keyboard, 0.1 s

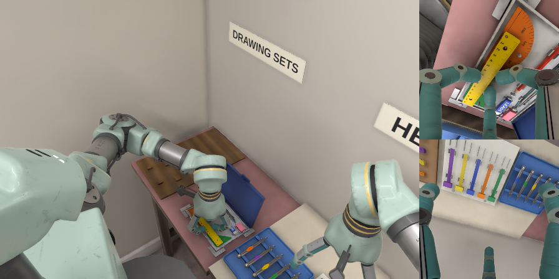R 241 610 302, 0 100 0, -41 0 91, 142, tips 0 -82 147, 71 41 147, -71 41 147. L -14 819 528, -3 100 -3, -7 2 100, 22, tips 0 19 132, 19 -10 134, -15 -7 131. Base. Camera 1505, -1 67 74, 100 2 0

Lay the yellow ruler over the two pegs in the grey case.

L> f1 x15
